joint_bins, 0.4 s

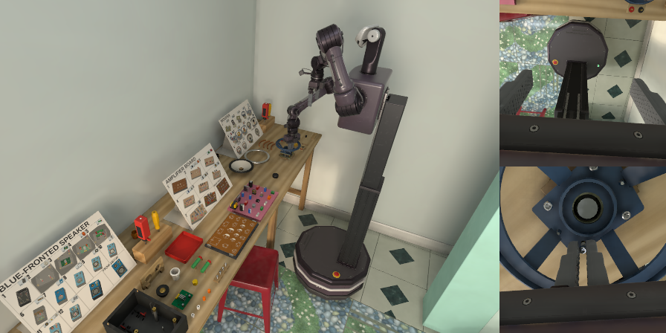R joints 62 31 -101 76 -59 -17 -17, 456 -163 867, 0 0 -100, -51 -86 0, 8. L joints 156 10 -114 122 -41 49 -150, 308 -20 1310, 0 0 -100, 0 -100 0, 110. Torso joints 925. Base. Camera -138 1579 1964, 38 -73 -57, -88 -48 3

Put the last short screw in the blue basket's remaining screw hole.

126 127 127 124 130 129 126 0 128 128 128 128 128 128 128 255 128 128 128 128
